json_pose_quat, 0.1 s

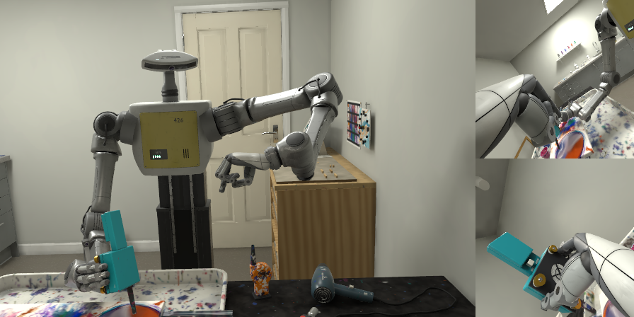R 731 -39 1011, 24 93 27, 93 -30 20, 86, tips 10 1 134, 25 104 137, 7 102 136, -11 103 132. L 564 221 1150, 0 -57 -82, 0 82 -57, 0, tips 23 -48 86, 19 -52 135, 7 -47 80, -11 -43 71. Base. Camera 1649 283 1437, -98 -2 -18, -1 100 -4
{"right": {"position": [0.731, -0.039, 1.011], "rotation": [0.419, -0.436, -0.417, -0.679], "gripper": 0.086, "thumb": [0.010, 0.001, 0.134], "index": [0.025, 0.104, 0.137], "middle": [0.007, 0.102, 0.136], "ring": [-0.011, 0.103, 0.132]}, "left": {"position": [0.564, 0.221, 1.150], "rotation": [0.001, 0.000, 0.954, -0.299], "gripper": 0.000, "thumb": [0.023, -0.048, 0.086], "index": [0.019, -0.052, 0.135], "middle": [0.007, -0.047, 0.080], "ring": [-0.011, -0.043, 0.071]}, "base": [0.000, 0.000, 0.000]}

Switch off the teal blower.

{"right": {"position": [0.731, -0.040, 1.011], "rotation": [0.431, -0.436, -0.407, -0.677], "gripper": 0.071, "thumb": [0.008, 0.058, 0.124], "index": [0.025, 0.082, 0.139], "middle": [0.006, 0.083, 0.134], "ring": [-0.010, 0.094, 0.133]}, "left": {"position": [0.563, 0.221, 1.150], "index": [0.019, -0.052, 0.134], "middle": [0.007, -0.047, 0.081], "ring": [-0.011, -0.043, 0.072]}}
